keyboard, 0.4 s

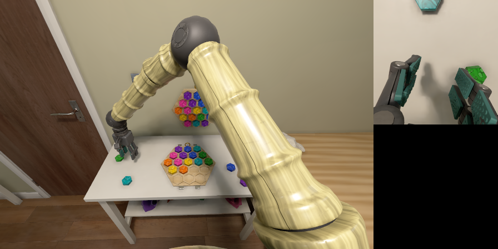R -317 590 535, 0 100 0, -96 0 27, 57. Base. Head -13 36. Camera 661, 0 59 81, 100 0 0

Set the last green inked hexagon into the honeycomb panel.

> a66 f9 w15 e4
